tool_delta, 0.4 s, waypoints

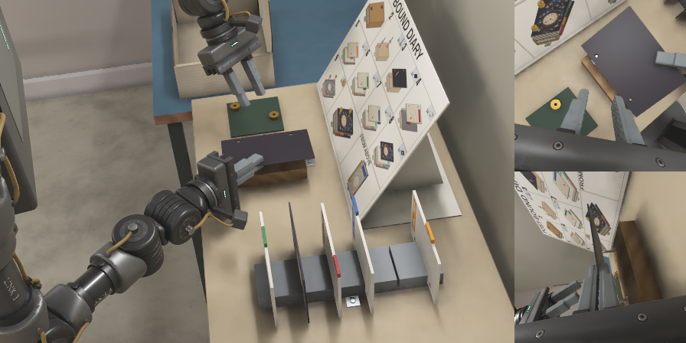R -96 1024 1097, 66 14 74, 2 98 -21, 1. L -100 973 1232, 34 88 -32, -69 0 -73, 32. Base. Camera 1100, -6 69 72, 100 9 0

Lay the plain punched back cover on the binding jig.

R497516503500500500499 L500500500 B500500500
